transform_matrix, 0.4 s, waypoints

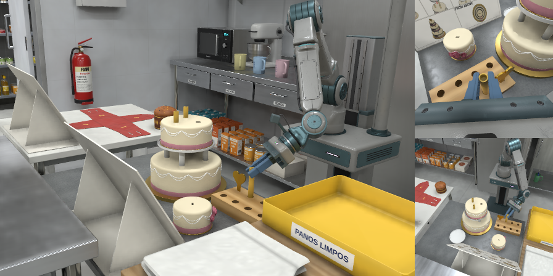R 595 168 115, 70 -36 -61, -45 -89 0, 15. Base. Camera 1373 990 557, -57 -77 -29, -81 59 2
matrix: 0.549 -0.453 0.702 0.595 -0.276 -0.892 -0.359 0.168 0.789 0.004 -0.614 0.115; gripper: 0.015
base: 0.000 0.000 0.000

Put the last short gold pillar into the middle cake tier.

matrix: 0.524 -0.526 0.670 0.600 -0.320 -0.851 -0.417 0.150 0.789 0.004 -0.614 0.211; gripper: 0.000
